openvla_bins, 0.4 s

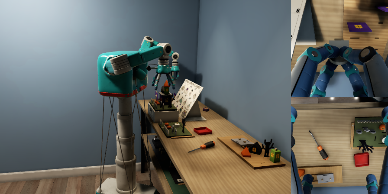R 103 -65 1540, 0 97 24, 60 -19 78, 126, tips 0 -73 123, 72 0 123, 0 72 123, -72 0 123. L 278 -171 2482, -1 97 24, -82 -15 55, 4, tips 0 8 123, 8 0 123, 0 -9 123, -9 0 123. Base. Camera 658, 0 -97 -23

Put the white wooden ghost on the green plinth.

128 128 128 128 128 128 255 128 128 128 128 128 128 128 128 128 128 128 128 127 108 41 128 128 128 0 128 128 128 128 128 128 128 128 128 128 128 128 128 128 128
